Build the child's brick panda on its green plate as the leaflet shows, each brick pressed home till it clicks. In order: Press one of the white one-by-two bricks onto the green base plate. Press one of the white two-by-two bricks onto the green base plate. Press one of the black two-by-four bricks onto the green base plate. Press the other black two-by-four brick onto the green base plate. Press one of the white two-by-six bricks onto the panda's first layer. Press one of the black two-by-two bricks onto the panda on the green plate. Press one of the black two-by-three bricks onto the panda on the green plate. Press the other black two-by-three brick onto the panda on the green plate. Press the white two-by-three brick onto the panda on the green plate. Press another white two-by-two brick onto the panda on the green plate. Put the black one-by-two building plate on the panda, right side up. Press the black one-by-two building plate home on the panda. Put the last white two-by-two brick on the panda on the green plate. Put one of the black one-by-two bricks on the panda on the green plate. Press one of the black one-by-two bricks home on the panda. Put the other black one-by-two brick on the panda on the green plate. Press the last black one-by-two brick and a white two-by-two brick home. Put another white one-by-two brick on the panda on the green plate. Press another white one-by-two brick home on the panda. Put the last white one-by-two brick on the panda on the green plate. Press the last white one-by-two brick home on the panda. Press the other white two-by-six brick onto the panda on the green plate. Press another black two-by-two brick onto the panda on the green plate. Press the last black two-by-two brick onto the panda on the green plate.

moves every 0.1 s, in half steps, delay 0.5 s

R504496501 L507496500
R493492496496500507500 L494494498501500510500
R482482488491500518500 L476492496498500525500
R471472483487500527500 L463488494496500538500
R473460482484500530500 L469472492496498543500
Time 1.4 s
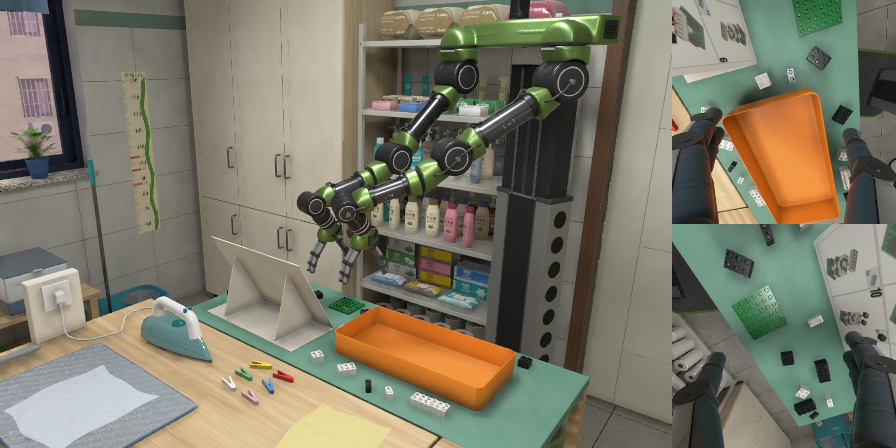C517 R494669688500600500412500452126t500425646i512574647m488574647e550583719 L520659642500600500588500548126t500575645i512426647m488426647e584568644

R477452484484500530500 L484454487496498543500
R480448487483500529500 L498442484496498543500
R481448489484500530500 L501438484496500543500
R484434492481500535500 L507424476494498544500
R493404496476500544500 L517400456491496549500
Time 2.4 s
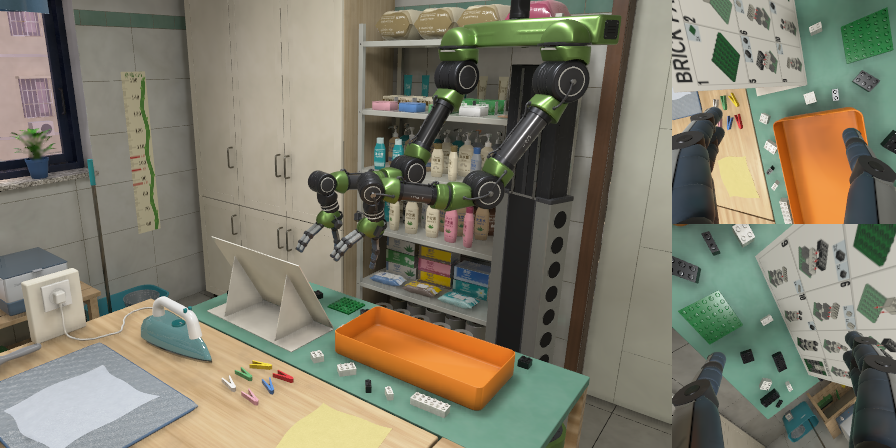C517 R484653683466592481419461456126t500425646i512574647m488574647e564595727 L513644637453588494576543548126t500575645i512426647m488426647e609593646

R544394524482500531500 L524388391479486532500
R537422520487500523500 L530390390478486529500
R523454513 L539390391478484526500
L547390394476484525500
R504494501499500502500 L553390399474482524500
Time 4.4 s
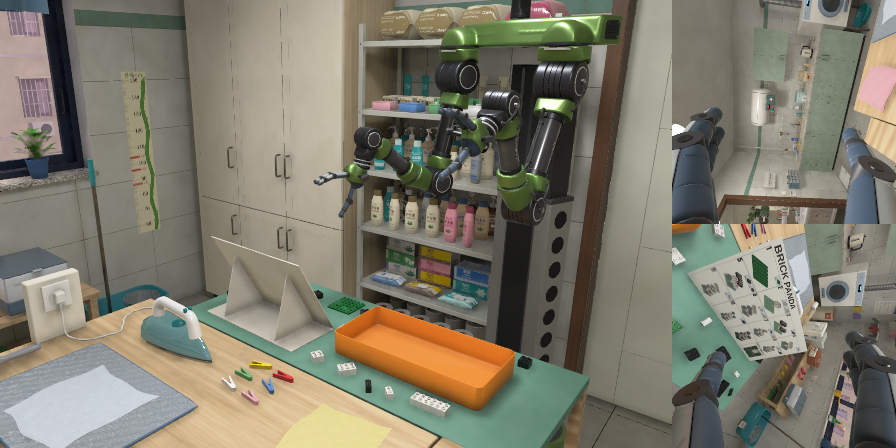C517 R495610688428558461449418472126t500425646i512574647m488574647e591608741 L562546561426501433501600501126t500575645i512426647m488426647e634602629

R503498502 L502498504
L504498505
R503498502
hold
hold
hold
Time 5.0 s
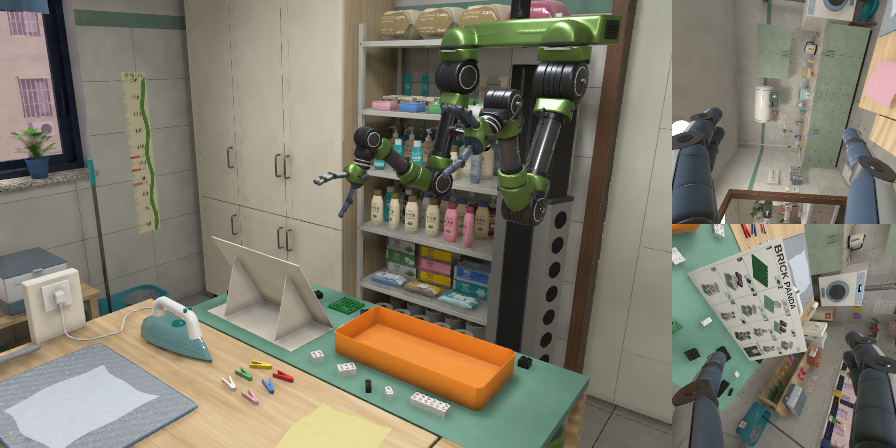C517 R495610688428558461449418472126t500425646i512574647m488574647e591608741 L563545561427500431500600500126t500575645i512426647m488426647e635602628

R502502504 L502502501
R502510504e498512499 L502510501e500512500
R502522501e498524499 L503522502e498524499
R502534501e497536498 L503532502e497536498
R502542501e498544499 L502542501e498544499
R502552501e500548500 L502552501e503550502
R502562501e503552502 L502562501e509556508
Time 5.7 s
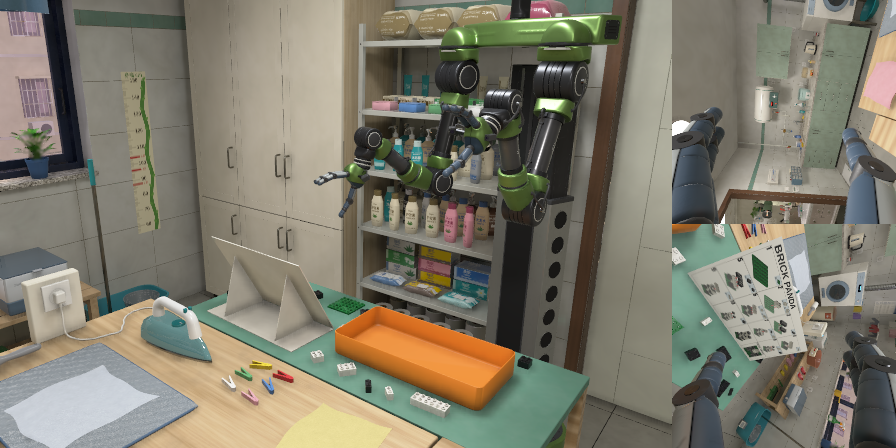C517 R495610689428558461449418472126t500425646i512574647m488574647e592608742 L563545561427500431500600500126t500575645i512426647m488426647e635602629

R502558501e502552501 L502556504e506554506
R503552502e500550500 L502550504e502552501
R503546502e498550499 L503546502e498550499
R502548501e498550499 L502548501e498550499
R502550501e498550499 L502550501e500550500
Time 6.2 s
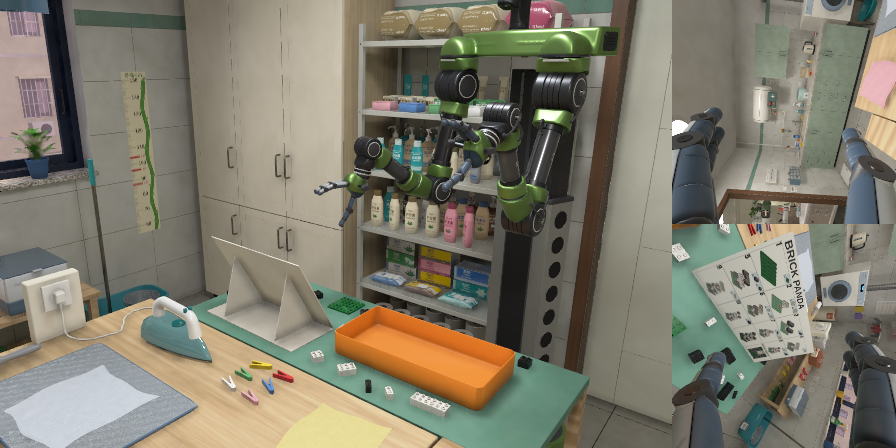C517 R495620689428558461449418472126t500425646i512574647m488574647e592615742 L563554561427500431500600500126t500575645i512426647m488426647e635610629

R502548501e498550499 L502548501e498550499
R502548501e498550499 L502550501e500550500
R501546503e498550499 L503548502e498550499
R501550503e498550499 L503550502e500550500
R502548501e498550499 L503548502e498550499
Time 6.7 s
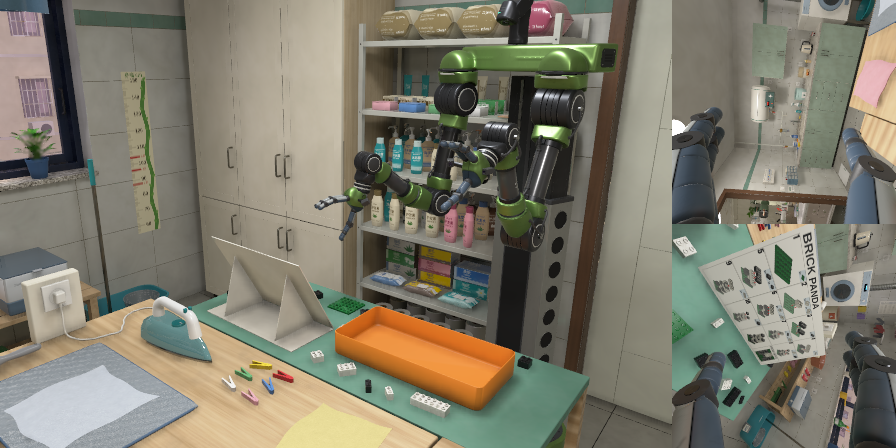C517 R495632689428558461449418472126t500425646i512574647m488574647e592627742 L563566561427500431500600500126t500575645i512426647m488426647e636622630

R502550501e498550499 L501548503e500550500
R502546501e498550499 L501546503e498548499
R502548501e498550499 L502548501e498548499
R502548501e498550499 L502548501e498550499
R502548501e498550499 L502548501e498550499
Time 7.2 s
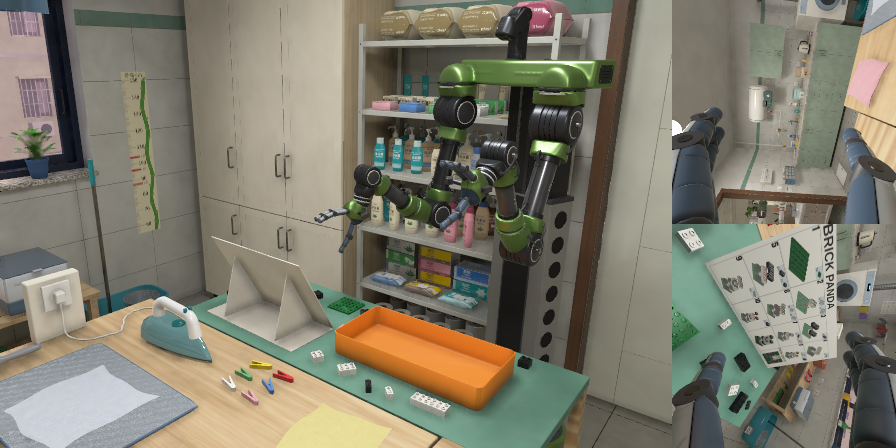C517 R495643689428557461450418472126t500425646i512574647m488574647e592638742 L563578561427500431500600500126t500575645i512426647m488426647e636633630

R502548501e498550499 L502546501e498550499
R502548501e498550499 L503548502e500550500
R502548501e498550499 L503548502e500550500
R502548501e498550499 L503548502e500550500
R502548501e498550499 L502548501e498550499
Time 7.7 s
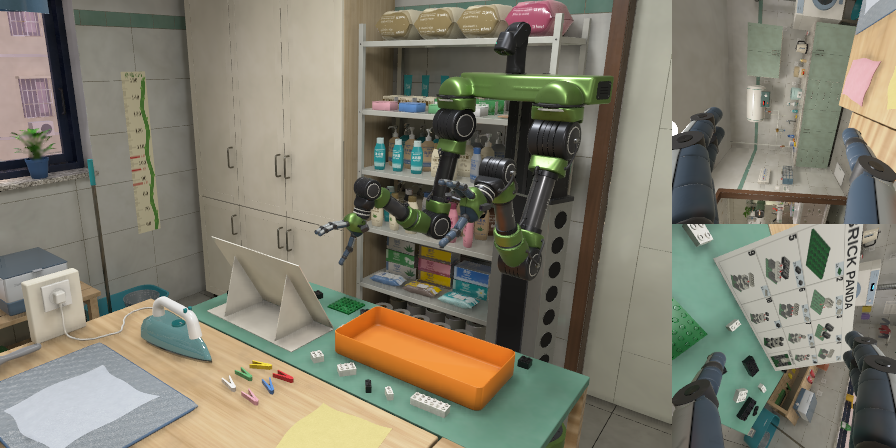C517 R495655689428558461450418472126t500425646i512574647m488574647e592652742 L563590561427500431500600500126t500575645i512426647m488426647e636646630

R502546501e498550499 L502546501e497550498
R502542501e495550497 L501542503e494546494
R501532503e493544496 L501532503e491540492
R501522503e495530497 L502520501e493528493
hold
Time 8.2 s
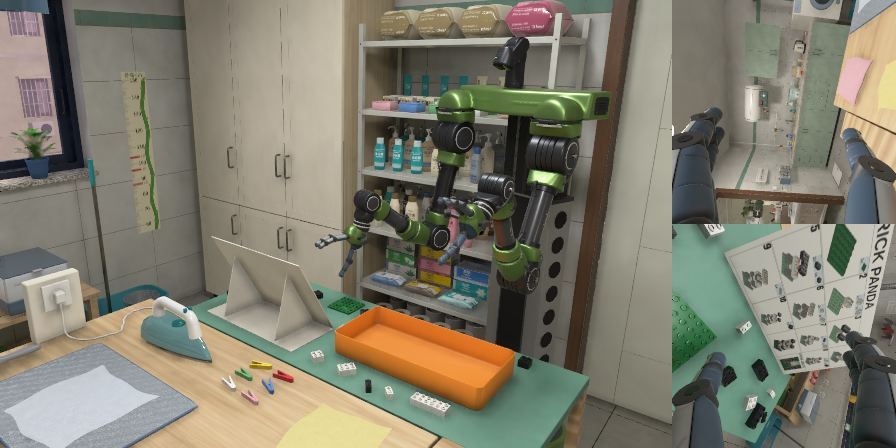C517 R495665689428558461450418472126t500425646i512574647m488574647e592660742 L563600561427500431500600500126t500575645i512426647m488426647e636655630

hold
hold
R472504510492520497500t500504500i500496500m500496500
R436508520483540496500t500512500i500488500m500488500
R396512537474566492500
